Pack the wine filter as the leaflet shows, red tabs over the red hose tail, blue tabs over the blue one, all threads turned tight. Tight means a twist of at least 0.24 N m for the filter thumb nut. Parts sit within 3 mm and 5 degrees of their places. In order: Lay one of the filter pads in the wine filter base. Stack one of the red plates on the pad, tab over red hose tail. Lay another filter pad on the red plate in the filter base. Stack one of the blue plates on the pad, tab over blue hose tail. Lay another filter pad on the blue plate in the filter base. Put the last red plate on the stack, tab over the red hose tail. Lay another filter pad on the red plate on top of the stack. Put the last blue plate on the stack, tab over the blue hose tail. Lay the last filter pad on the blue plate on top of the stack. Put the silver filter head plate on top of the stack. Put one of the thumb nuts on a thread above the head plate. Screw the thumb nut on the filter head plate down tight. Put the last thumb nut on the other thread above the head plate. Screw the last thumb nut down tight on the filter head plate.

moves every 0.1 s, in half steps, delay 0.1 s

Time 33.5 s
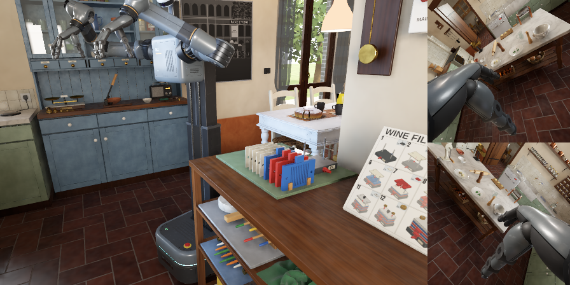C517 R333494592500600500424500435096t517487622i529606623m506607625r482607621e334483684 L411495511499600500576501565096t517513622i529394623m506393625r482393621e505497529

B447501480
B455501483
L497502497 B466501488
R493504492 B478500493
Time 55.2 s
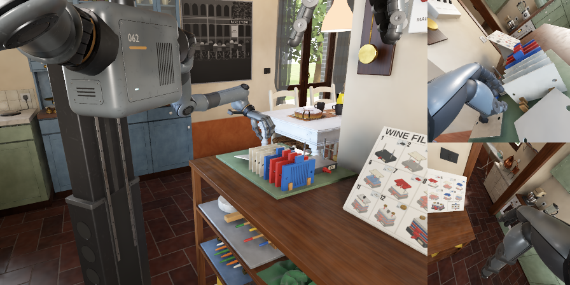C517 R540494349500600500590500457096t517487622i529606623m506607625r482607621e451483314 L556591559525593474435536567021t516472624i525434625m506435625r486435621e466545532

Lt500554488i505449487m500446489r496455495
Lt501550481i505457483m500451485r495446487
Lm500465484r495453482
Lt501515489i502486491
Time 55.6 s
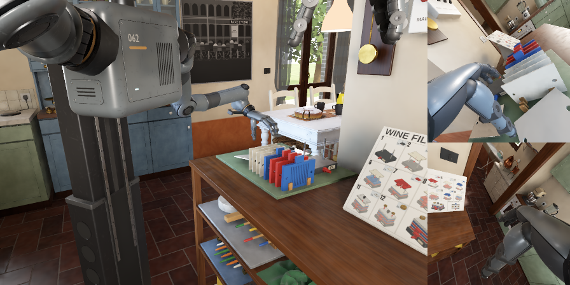C517 R540494349500600500590500457096t517487622i529606623m506607625r482607621e451483314 L556591559525593474435536567096t516522617i530384616m506386618r482396619e466545532

hold
Lm500497498r500496497
Li500499499
hold
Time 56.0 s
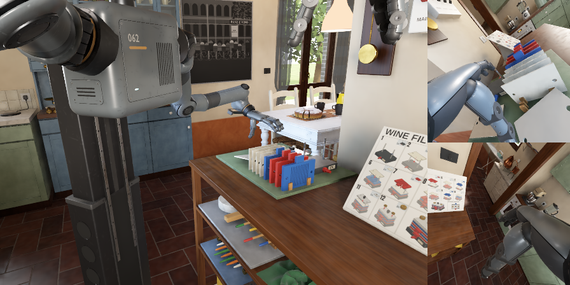C517 R540494349500600500590500457096t517487622i529606623m506607625r482607621e451483314 L556591559525593474435536567096t517537607i532370607m506369608r480370604e466545532

L499494504502494499500t500495503i499507505m500506505r501506505
L502486512508482498500t500492508i499512510m500512510r501511510
L506482527517468495500t500488510i499512510m500512510r501512510
L510486545526456490500t500487508i499511508m500512509r501512509
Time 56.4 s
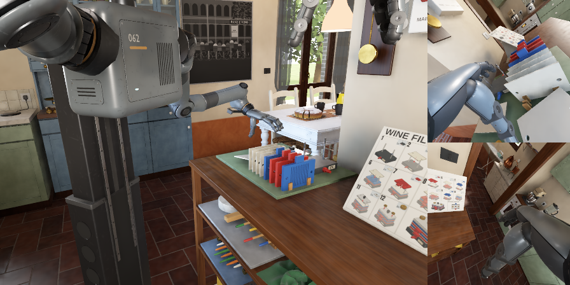C517 R541494349500600500590500457096t517487622i529606623m506607625r482607621e451483314 L556589561528594481429534562096t517531612i531378613m506376614r480376611e463545531

L511492557532452482500t500488506i499506504m500506504r501507504
L513500563537450476500i499506504m500506504r501506504
L514506567535450472500i500504502m500504502r500504502
L516510566535452470500t500502500i500502501m500502501
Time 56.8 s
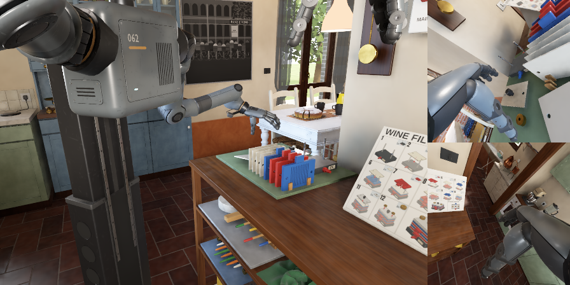C517 R540494349500600500590500457096t517487622i529606623m506607625r482607621e451483314 L559587575542590515415533541096t517518620i530387620m506386621r481386617e455550523

L516514566532452467500t499497501i499509503m500506501
L515516562528452462500t500504498i500501501m500501501
L512516559524452461500t500499499
L510516551519456461500t500494501i501494496m500494496r500498499
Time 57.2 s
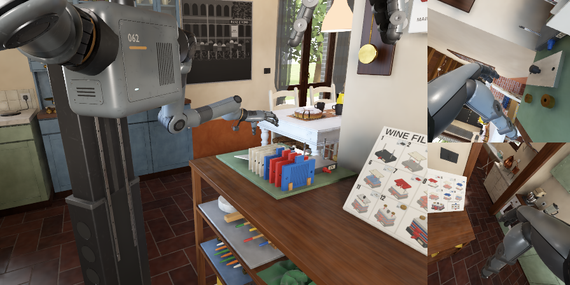C517 R540494349500600500590500457096t517487622i529606623m506607625r482607621e451483314 L563589590551571549415549519096t517518620i529392622m506389622r482388618e457556510

L507514542512462465500t500476505i500505500m500501498r500500501
L502510533506468473500t500503499i500499500m500501500
L501506525503474476500t500502500i500499500m500500501
L503504522501476475500t500495501i500504501m500503501r500501500
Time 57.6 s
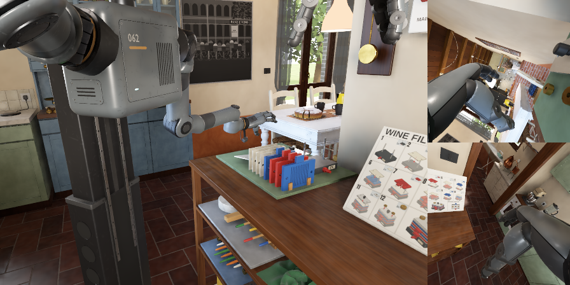C517 R540494349500600500590500457096t517487622i529606623m506607625r482607621e451483314 L564591599550554567426567501096t517509622i529390621m506388621r481388619e463559505

L503500518495472470500t500503499i500501500m500499500
L500500515489466464500t500506498i500499500m500500501
L495498510482462462500m500499501
L492496500474462462500
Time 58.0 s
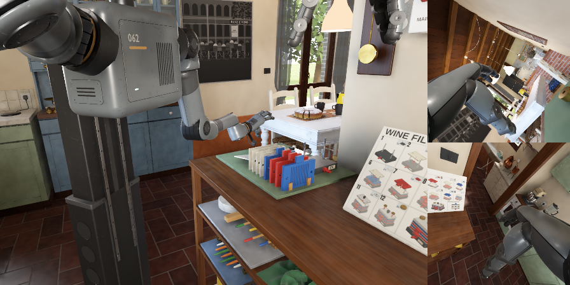C517 R540494349500600500590500457096t517487622i529606623m506607625r482607621e451483314 L564591603546547575446582481096t517514621i529390621m506388622r482389619e480562494

L486492490467462468500
L483488480460462473500
L483482472455464476500
L481480464452464481500e470506463
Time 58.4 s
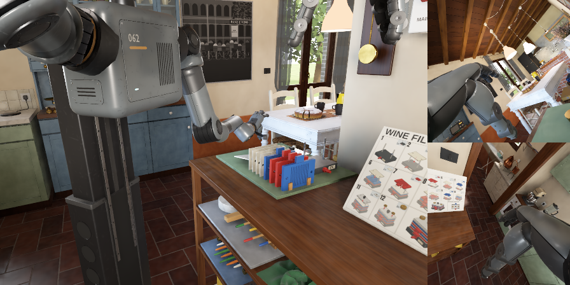C517 R541494349500600500590500457096t517487622i529606623m506607625r482607621e451483314 L561590600537558573476581447096t517517620i530390621m506388622r482389619e491560481

L477480459450462488500e475504468
L479482454447462491500e485502479
L480482450446462496500e493500492
L480484448448462501500e503500503
